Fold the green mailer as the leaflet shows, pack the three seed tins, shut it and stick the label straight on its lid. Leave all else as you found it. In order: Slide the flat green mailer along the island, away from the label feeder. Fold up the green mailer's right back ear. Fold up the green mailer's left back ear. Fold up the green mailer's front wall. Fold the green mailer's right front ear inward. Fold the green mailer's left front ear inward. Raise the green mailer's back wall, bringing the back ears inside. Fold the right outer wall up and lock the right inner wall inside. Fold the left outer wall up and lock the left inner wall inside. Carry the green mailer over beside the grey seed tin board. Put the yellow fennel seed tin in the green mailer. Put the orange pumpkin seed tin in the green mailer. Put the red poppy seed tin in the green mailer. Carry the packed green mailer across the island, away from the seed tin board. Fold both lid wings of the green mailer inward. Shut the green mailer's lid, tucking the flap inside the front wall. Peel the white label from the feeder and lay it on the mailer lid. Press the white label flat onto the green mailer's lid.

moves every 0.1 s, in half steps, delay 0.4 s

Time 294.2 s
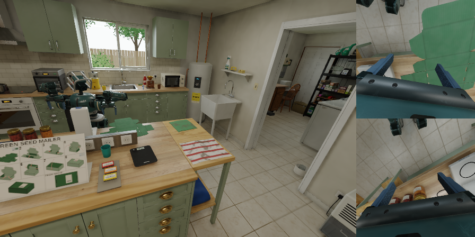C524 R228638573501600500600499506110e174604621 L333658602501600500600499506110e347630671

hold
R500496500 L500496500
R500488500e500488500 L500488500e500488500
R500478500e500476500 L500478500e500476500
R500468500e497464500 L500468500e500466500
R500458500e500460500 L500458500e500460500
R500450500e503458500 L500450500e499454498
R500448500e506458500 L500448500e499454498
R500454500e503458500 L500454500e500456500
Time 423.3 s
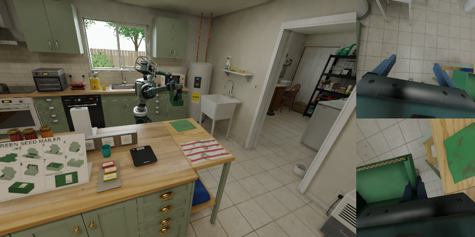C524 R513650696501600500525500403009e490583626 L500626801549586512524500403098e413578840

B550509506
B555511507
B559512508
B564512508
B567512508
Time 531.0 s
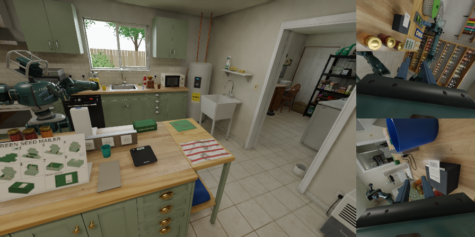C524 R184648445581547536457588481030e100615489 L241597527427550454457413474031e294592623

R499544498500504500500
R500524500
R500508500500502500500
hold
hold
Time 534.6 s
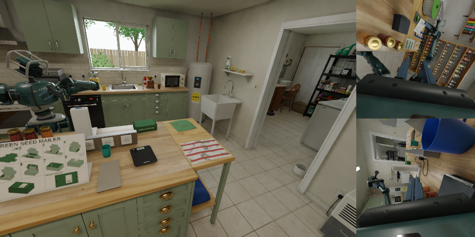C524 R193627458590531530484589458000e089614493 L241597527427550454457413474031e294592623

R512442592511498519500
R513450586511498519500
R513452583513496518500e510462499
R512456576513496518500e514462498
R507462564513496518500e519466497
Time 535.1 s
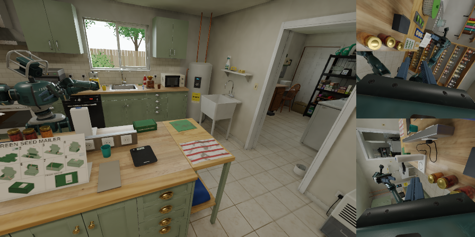C524 R197608482583542536469589467000e086604495 L241597527427550454457413474031e294592623

R504480539
hold
hold
hold
hold
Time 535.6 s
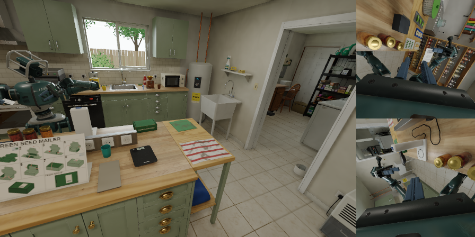C524 R199598500575550543457586474000e089595494 L241597527427550454457413474031e294592623

B500501500
B500502500
B500504500
B501505499
B501507499
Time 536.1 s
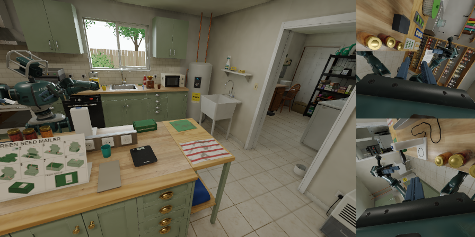C524 R199598500575550543457587475000e089595494 L241597527427550454457414474031e294592623

R500500500501500502500 B501508499
B500510499
B501511499
B501512499
R502500499 B501514498
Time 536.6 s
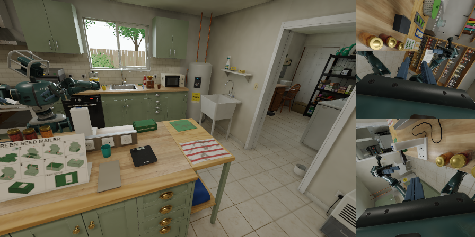C524 R202598502575550543457587475000e092595496 L244597528427550454457414474031e297592624

B501516498
B501517498
B502518498
B502520498
B502521498
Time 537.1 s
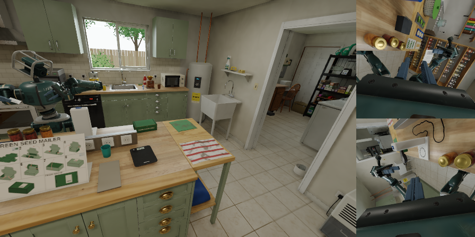C524 R208598505575550543456587475000e098595500 L250597531426550455457414474031e303592627

B502522497
B502523497
B502525497
B502526497
B502527497
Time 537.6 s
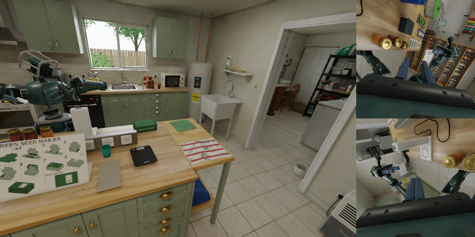C524 R216598509575550542456587476000e107595505 L259597535426550455457413474031e313592630

B502528497
B502529497
B502530497
B503532497
B503533496
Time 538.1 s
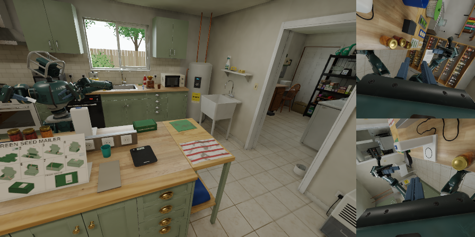C524 R228598515576550542456587476000e118595512 L270597540425550456457414475031e326592635

B503534496
B503533496
B503535496
B503536496
B503537496
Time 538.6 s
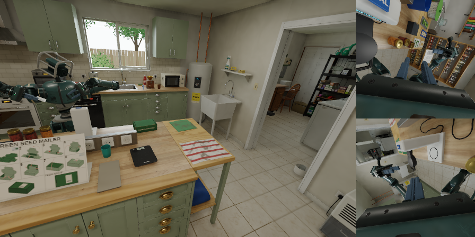C524 R244598523576550540456587477000e133595521 L287597548425550457456414476031e342592641

B503537496
B503537496
B503538496
B503539496
B503540495
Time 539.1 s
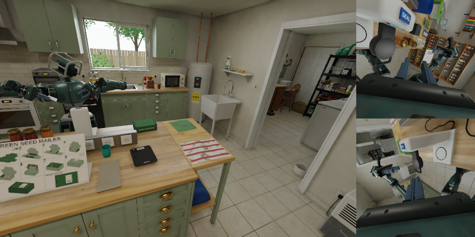C524 R259598530577550539455587477000e149595530 L302597554424550458456413476031e360592647

B504540495
B504540496
B503541496
B503542495
B503541495
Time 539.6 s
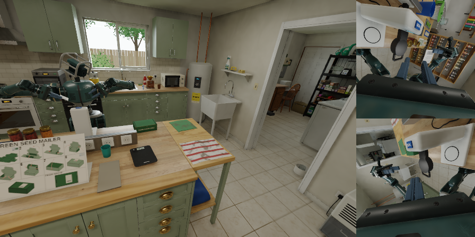C524 R276598538578550538455586478000e166595540 L320597562424550460455413477031e380592654

B504541495
B504542496
B504542496
B503541495
B503541495
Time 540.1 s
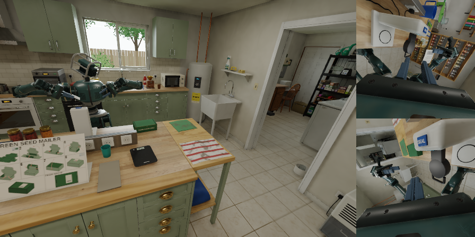C524 R295598546578550537454587479000e185595550 L339597569423550461455414478031e400592660

B503541495
B504541496
B504541496
B503541495
B503541495
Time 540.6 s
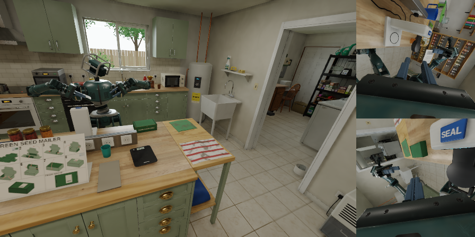C524 R314598554579550535454587480000e204595560 L358597576422550462455414478031e421592666

B503540495
B503539496
B503539496
B504538496
B504538496
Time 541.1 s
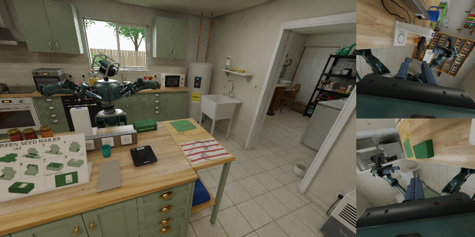C524 R333598562580550534454587481000e223595570 L378597583422550464454413479031e442592672

B503537496
B503537496
B503535496
B503535496
B503534496
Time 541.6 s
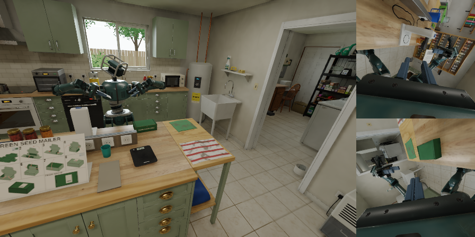C524 R351598568580550533453587481000e242595578 L396597589421550465454414480031e462592677

B503533496
B502532496
B502531497
B502530497
B503529497
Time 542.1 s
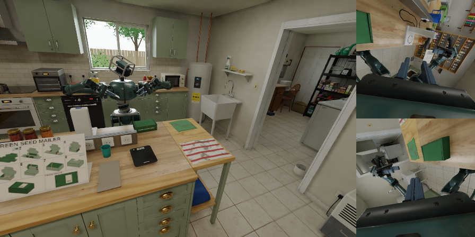C524 R369598575581550531453586482000e258595585 L414597594420550466454413481031e480592681

B503528497
B502527497
B502526497
B502524497
B502523497
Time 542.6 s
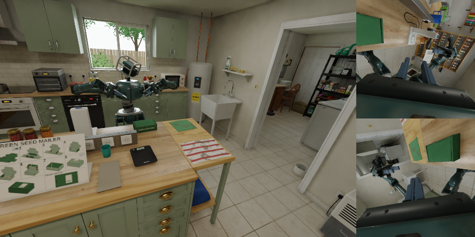C524 R381598579581550531453587483000e272595592 L427597598420550467453414481031e495592685

B502522497
B502521498
B501520498
B501518498
B501516498
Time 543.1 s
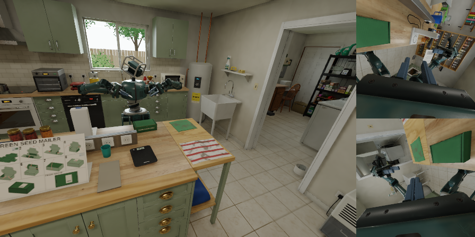C524 R393598583581550530453587483000e284595597 L439597602420550468453414482031e508592687

B501515498
B501514499
B501512499
B501511499
B501509499
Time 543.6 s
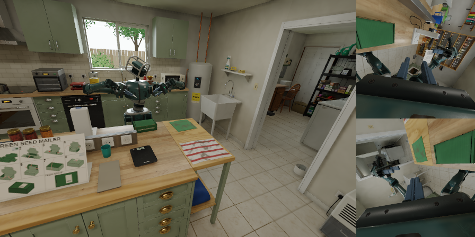C524 R401598586581550529453587483000e292595600 L447597604419550468453414482031e517592689

B501508499
B501506499
B500505499
B500503500
B500502500
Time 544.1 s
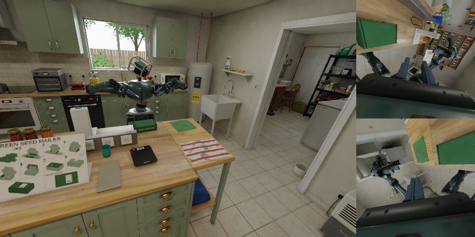C524 R406598587582550529453587484000e297595602 L452597605419550469453413482031e522592690

hold
hold
hold
R526538496498496486500 L494544487488500508495
R552578493495492473500 L489588475479500515500
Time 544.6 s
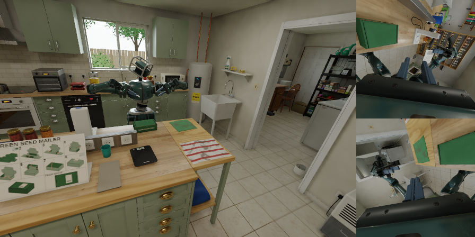C524 R407598588582550529453587484000e298595603 L453597606419550469453413482031e524592690

R566602488496492467500 L488612468474500519500
R566602488494492465500 L486612468473500518500
R562602492493492467500 L483612470473500518500
R557598493493492467500 L482608473473500518500
R549594493494492465500 L481600474473500518500
R539586493496494467500 L479588478473500518500
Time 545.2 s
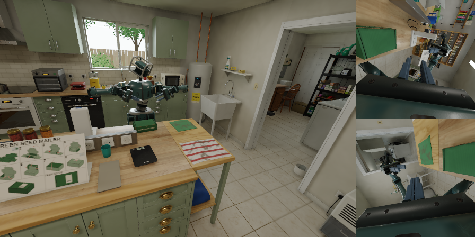C524 R418614586588535532471593479000e303609598 L451616600414536463463407496026e526606691

R521568498494494468500 L477568483473500518500
R508552504494492468500 L480550488475500516500e478572490
R501530502496496480500 L488526495483500511500e486538493
Le494516500
R500498500499500498500 L498500501
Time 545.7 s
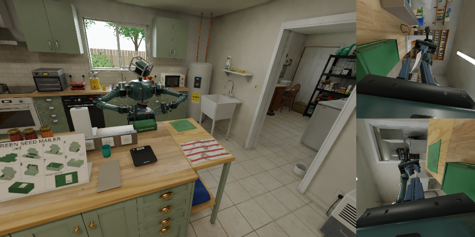C524 R431641584592506538505596472000e314635597 L445643593410508457481404522026e522630686

hold
R500500500
L497500500
L485498494
L471496488
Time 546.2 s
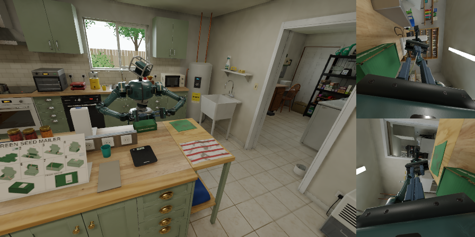C524 R431644584592498540514594471000e316641599 L443646592410500457486405529026e520635686

L467498483
L471500485
L482500491
hold
L500500500
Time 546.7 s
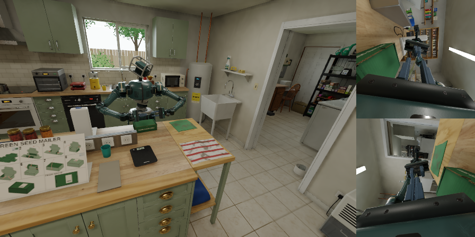C524 R431644584592499540514595471000e315641599 L439646591410500457486405529026e519636682

L503500500499500498474
hold
L500500500
hold
hold
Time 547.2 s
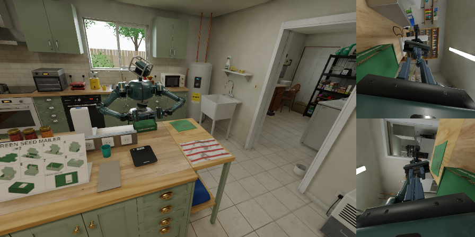C524 R431644584592499540514595471000e315641599 L436646589410500457486406530021e518637681

hold
hold
hold
R500500500500500500516
hold
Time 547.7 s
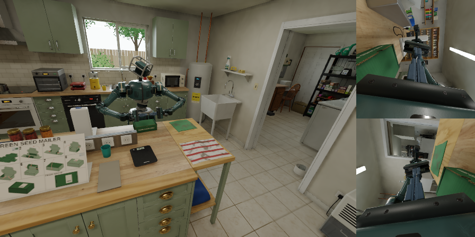C524 R431644584592499540514595471000e315641599 L436646589410500457485406530000e518637681

hold
hold
R486500493
R462500483
R445502481497502515500
R446500498492504543500
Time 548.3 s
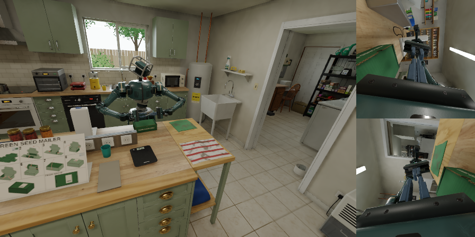C524 R431644584592499540514595471016e315641599 L436646589410500457486406530000e518637681

R461500522489506564484e447388493 L498508501
R474500543487508568500e468382490 L500520503
R484504555487510568500 L500530503
R492510559489510570500 L498534501
R501520554489508570500 L497536503
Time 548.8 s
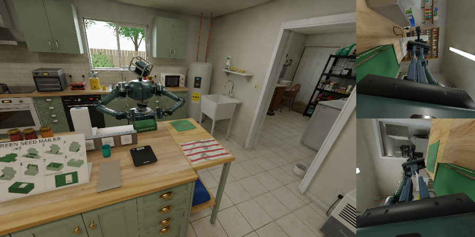C524 R421644582591519537494594467015e305627599 L436646589410500457485406530000e518637681

R511532541489510570500 L500534503
R519538529488510563500 L498528501
R522540520490508547500 L498522501
R524536516493504529500 L498516501
R527532514498502513500
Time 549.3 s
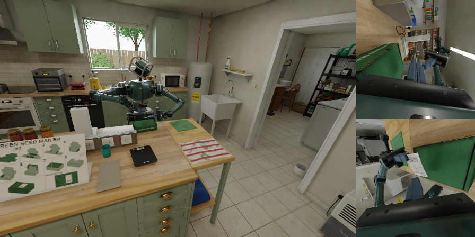C524 R419649598558578524433563460000e313600594 L436655590410500457486406530000e516642681

R523522512
R511510507
hold
R500500500
hold
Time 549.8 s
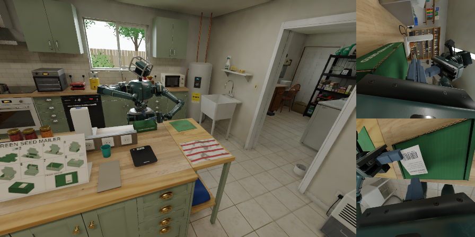C524 R426657602538591518418542461000e332593590 L435658590410500457486406530000e516644681

hold
hold
L502498499
hold
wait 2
R503520497 L500516503501498502500
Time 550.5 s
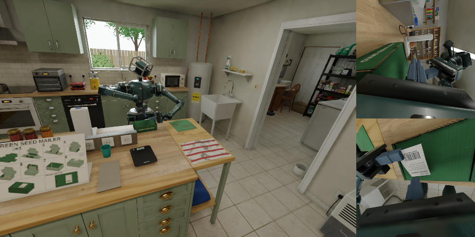C524 R426658603538591518418542461000e332593590 L435658590410500457486406530000e516643681

R505538496 L498532504e495510504
R503544497 L498532501500498500500
R502538499 L499520498
R500532500
R500526500 L498502501
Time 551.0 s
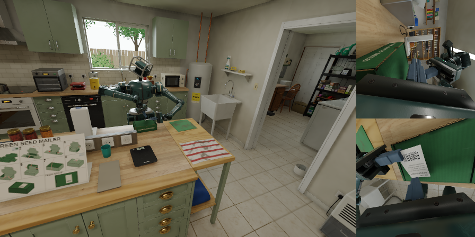C524 R427662602538591518418542461000e333595589 L435661590410500456486405529000e515645682

R500522500
R498518501e507502499 L500502500500500500516
R498510501 L502500499
hold
hold
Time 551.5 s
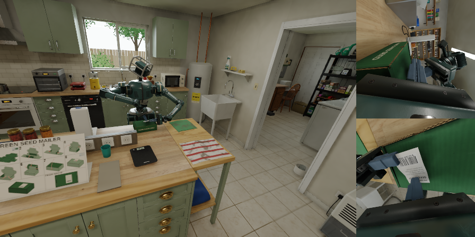C524 R427670602539590518419543461000e334599588 L435664590410500455485406529000e514646682

L500500500
L510498505
L523498512
L544498521
L555496527
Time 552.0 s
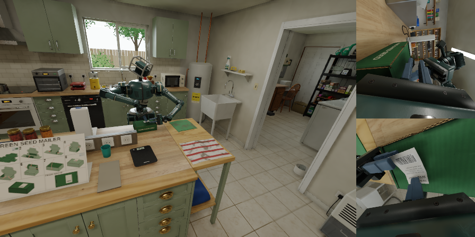C524 R427671602539590518419543461000e334599588 L436664590410500455486406529016e514646682

L540496519
hold
hold
hold
R498506501501504502500
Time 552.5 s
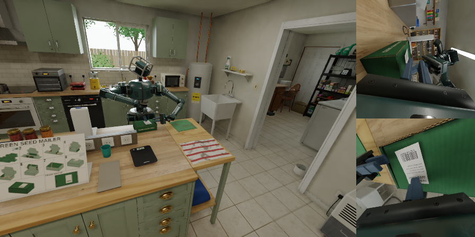C524 R427671602539590518419543461000e334599588 L445663595411500455485406529016e518643689

R498506501501510502500
R498506501500512503500
R498508501498512501500
hold
hold
